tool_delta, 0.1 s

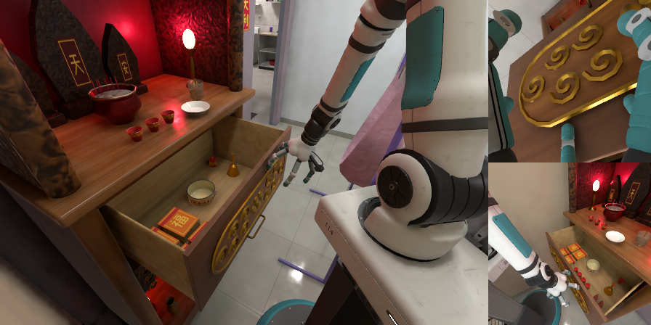R 177 528 663, -30 94 16, -82 -34 45, 138, tips 0 -80 146, 76 -24 147, 46 60 147, -47 60 147, -75 -25 147. Camera 768, 1 61 80, 100 -2 0

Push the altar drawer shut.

R500544518497500500508t500501500i500499500m501507499r500508499l500500500
